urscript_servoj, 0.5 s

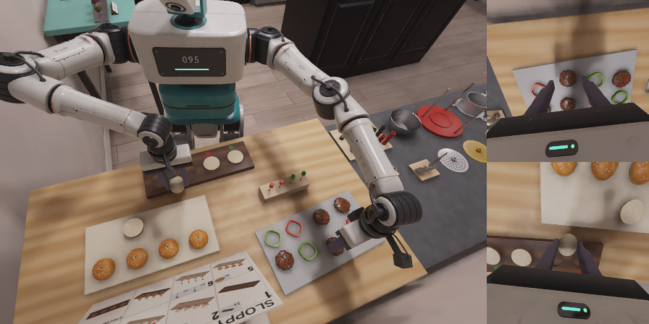R joints 109 23 -110 105 -76 73 -114, 413 -66 55, 1 0 -100, 20 -98 0, 46. L joints 98 27 -121 23 -63 87 -167, 629 416 67, 0 0 -100, 34 -94 0, 70. Torso joints 339. Base. Camera 774 89 736, -54 8 -84, 7 100 5
servoj([1.9066, 0.3979, -1.9268, 1.8409, -1.3300, 1.2810, -1.9922]) # right
rq_move(163) # right
servoj([1.7143, 0.4677, -2.1040, 0.4069, -1.0916, 1.5103, -2.9062]) # left
rq_move(115) # left
set_torso([0.339])
set_base([0.000, 0.000, 0.0000])

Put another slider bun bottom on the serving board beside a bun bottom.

servoj([1.9415, 0.3464, -1.9176, 2.0197, -1.3374, 1.2343, -1.7739]) # right
rq_move(167) # right
servoj([1.7167, 0.4678, -2.1044, 0.4080, -1.0921, 1.5113, -2.9054]) # left
set_base([0.000, 0.000, -0.0002])
